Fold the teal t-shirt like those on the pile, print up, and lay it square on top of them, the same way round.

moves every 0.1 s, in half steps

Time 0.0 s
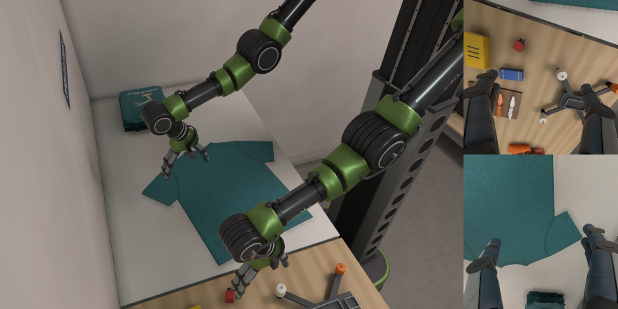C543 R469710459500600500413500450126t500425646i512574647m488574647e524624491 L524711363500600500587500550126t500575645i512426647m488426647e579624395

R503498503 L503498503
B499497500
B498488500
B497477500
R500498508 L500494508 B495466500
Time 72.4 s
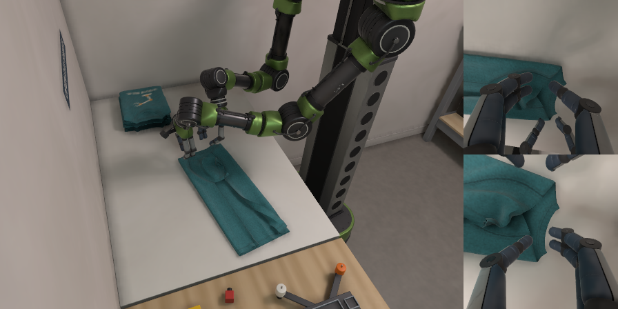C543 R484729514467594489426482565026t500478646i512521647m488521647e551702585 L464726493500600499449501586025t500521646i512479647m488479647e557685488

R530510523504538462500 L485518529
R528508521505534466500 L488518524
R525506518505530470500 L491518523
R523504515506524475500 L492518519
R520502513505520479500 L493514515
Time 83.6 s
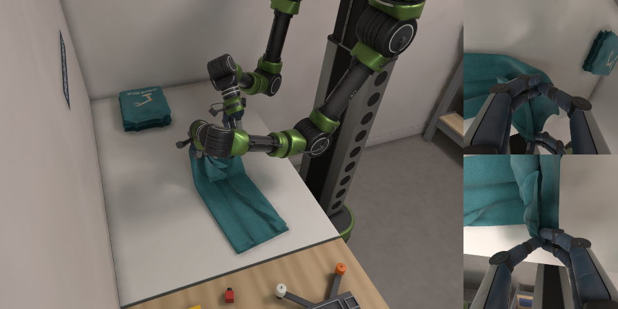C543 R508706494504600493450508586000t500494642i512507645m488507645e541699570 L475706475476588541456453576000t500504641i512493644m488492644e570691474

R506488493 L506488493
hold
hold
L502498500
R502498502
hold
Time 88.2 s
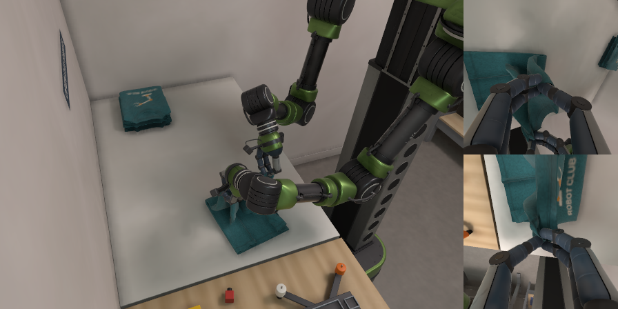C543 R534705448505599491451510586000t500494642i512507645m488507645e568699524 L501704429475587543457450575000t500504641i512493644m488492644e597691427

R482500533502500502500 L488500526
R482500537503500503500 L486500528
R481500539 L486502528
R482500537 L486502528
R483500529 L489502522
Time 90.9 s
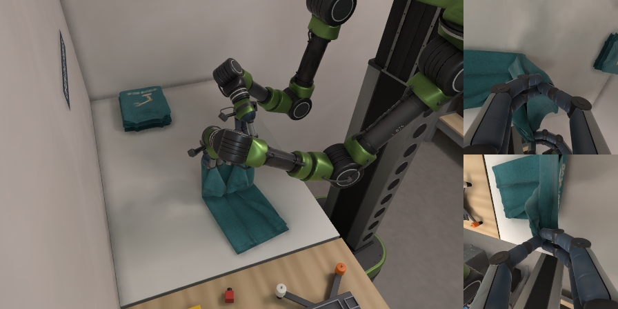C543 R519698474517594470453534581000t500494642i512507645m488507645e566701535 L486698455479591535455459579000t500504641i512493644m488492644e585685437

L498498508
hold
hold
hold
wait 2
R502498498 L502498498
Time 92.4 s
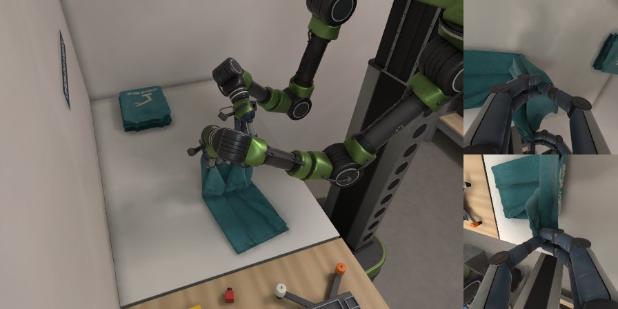C543 R519698474517594471453534581000t500494642i512507645m488507645e566700535 L486698455479591535455459579000t500504641i512493644m488492644e585685437

R489502520501510496500 L498500508498500498500
R485504530503514495500 L497500512
R482504535503518495500 L495500513498500498500
R481506539503518495500 L495500513497500497500
R479506538503518495500 L495498513
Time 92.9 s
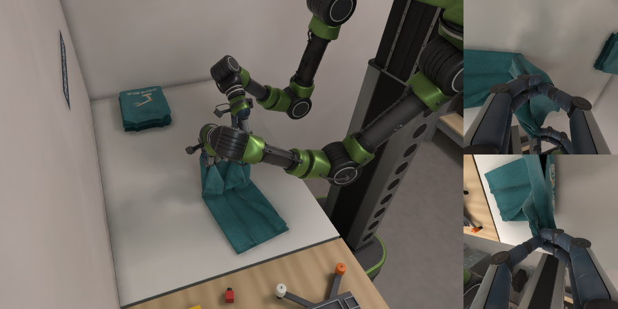C543 R516699479517594470460534585000t500494642i512507645m488507645e567701537 L485698457480592534454461580000t500504641i512493644m488492644e584684438

R480506536503518495500 L495498511
R483504531503516497500 L496500509498500500500
R489502524503512497500 L498500508498500500500
hold
Ri500490496 L502498502
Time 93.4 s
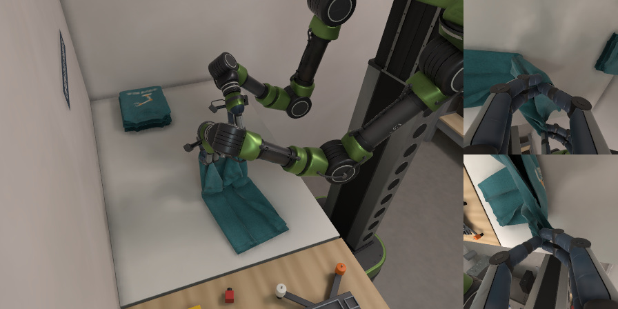C543 R512700486517594470471534590000t500494642i512507645m488507645e567701538 L484698459481593532454463580000t500504641i512493644m488492644e582684439

hold
hold
Ri500490495
hold
R502498500
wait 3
R505500497 L504500499
R505500495 L505500495
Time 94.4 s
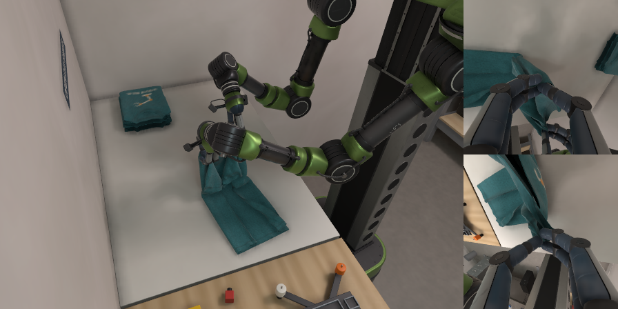C543 R512700486517594470472534590000t500494642i512507645m488507645e567701538 L484698459482593532454463580000t500504641i512493644m488492644e582684439

R509500488 L508500490
R512498482 L510502484
R518498475 L513504478
R521500468 L516508473
R525502460505500503500 L519512467504500501500
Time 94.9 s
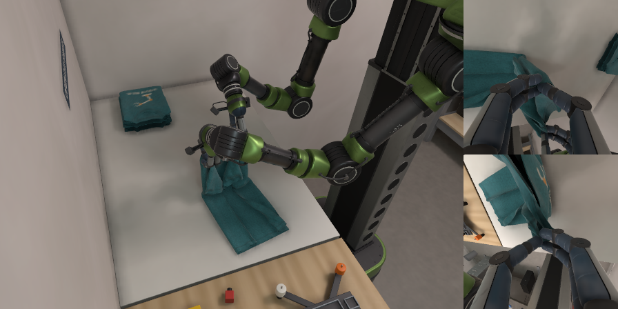C543 R514700483517594471472533590000t500494642i512507645m488507645e568701538 L485699457482593532454463580000t500504641i512493644m488492644e584684438

R529502453511498506500 L522516464505500503500
R532504450514496509500 L525520462509500506500
R532504450518494512500 L525524460509500506500
R531510452520494513500 L525530462511500506500
R529516451522494513500 L523532462511500506500
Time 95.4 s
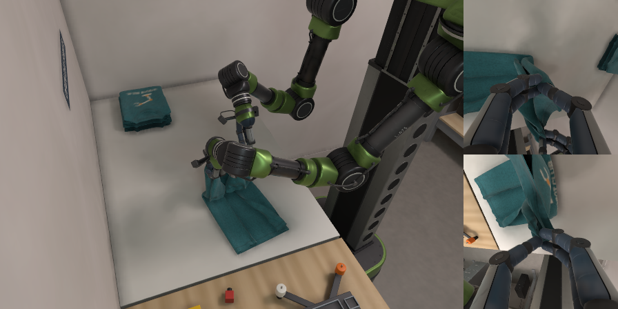C543 R519701474513597479468524592000t500494642i512507645m488507645e568701535 L489703450479591537455458579000t500504641i512493644m488492644e589688435

R529524453522494513500 L522536464513500507500
R528530455522494511500 L522536464513500507500
R528536455520494511500 L522536466511500506500
R526538457520494513500 L522534464511500506500
R526540457520494513500 L522534464511500506500
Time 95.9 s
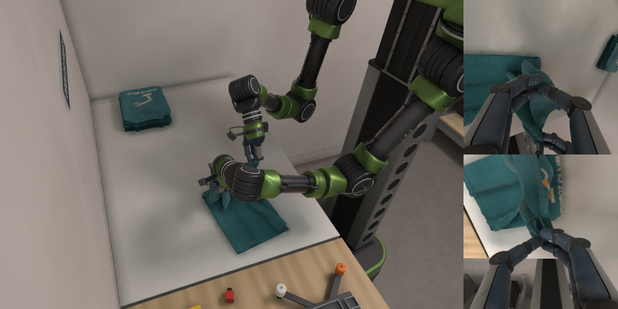C543 R524708464505600496463505593000t500494642i512507645m488507645e569701530 L493711442475586544457449575000t500504641i512493644m488492644e595690432

R526538457522494513500 L522536464513500507500
R526538457522494513500 L522536466511500506500
R526538459522494513500 L522534466511500506500
R526538459520494513500 L522534466511500506500
R525538460520494513500 L522536466513500507500
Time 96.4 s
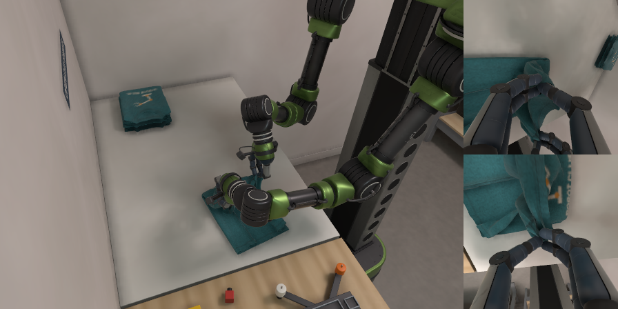C543 R529716456496599512459488590000t500494642i512507645m488507645e570700525 L497718435471581551460441570000t500504641i512493644m488492644e599692429

R525538460520494513500 L520536465513498507500
R525538460522494513500 L520536465511498506500
R525540460522496513500 L520534465511500506500
R526540459522496513500 L522534466511500506500
R526538459522494513500 L522534466510500508500
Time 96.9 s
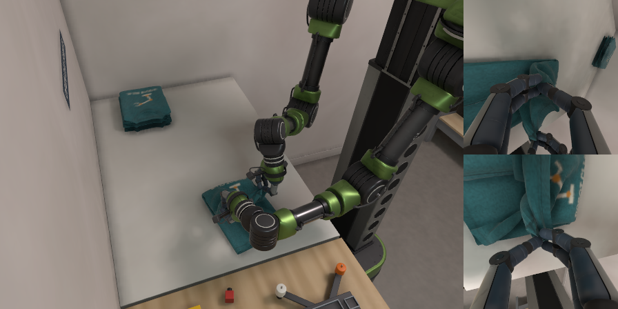C543 R533724448487596526458471586000t500494642i512507645m488507645e571698519 L501725428467575558462434565000t500504641i512493644m488492644e601692427

R526538459520494513500 L522534466510500508500
R526536459520494513500 L522534466511500506500
R523536460520494511500 L519532467511500506500
R520532464518494510500 L517528469511500506500
R519530467516496510500 L516526473509500506500
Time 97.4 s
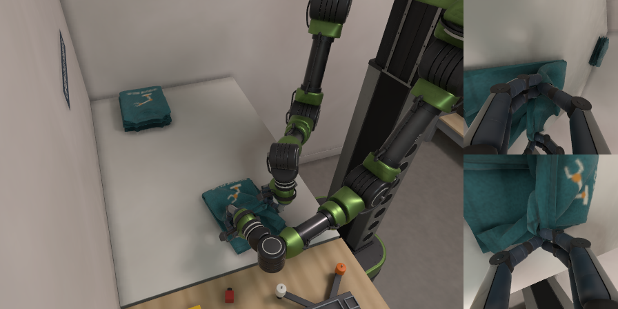C543 R537732440479589540457455578000t500494642i512507645m488507645e571696510 L505732421463568563466427559000t500504641i512493644m488492644e602692423

R518524473512496509500 L515520479507500504500
R515518479511496506500 L512516484505500503500
R511512486 L509510488
R506508491505498503500 L506508493
hold
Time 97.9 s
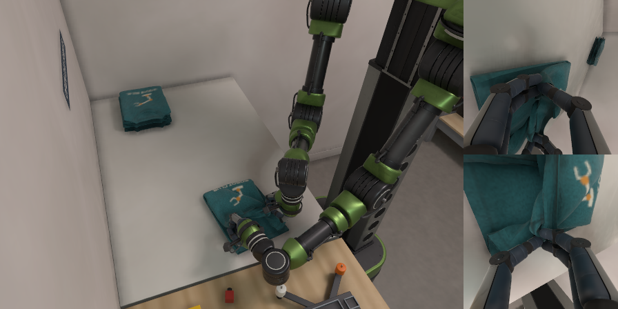C543 R540735435474585545458448574000t500494642i512507645m488507645e572693504 L507735417462565566468424556000t500504641i512493644m488492644e601691420

R502502500
L502500502500500500500
L502498502
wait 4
R499498504 L499498504
hold
hold
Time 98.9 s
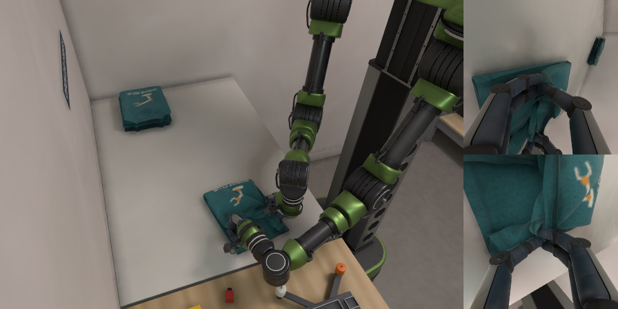C543 R540736435473584546458447573000t500494642i512507645m488507645e572693504 L507736417462565566468424556000t500504641i512493644m488492644e601690420

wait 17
R502500500 L502498500
R505500497 L505498497
R508498493502500500500 L506498491
R510498490 L509498486
R511498488503500503500 L510498482
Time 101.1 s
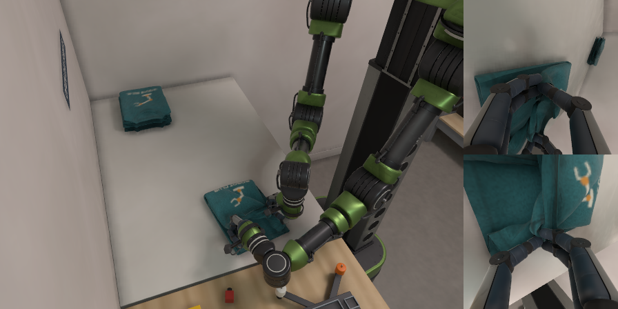C543 R540736434473584547458446573000t500494642i512507645m488507645e572693503 L507736416462565566468424556000t500504641i512493644m488492644e601690419

R511498486503500503500 L513500480502500500500
R512498484503500503500 L511500480
R511498486504500501500 L510498482
R510500490 L510496484
R508498493502500500500 L508498490
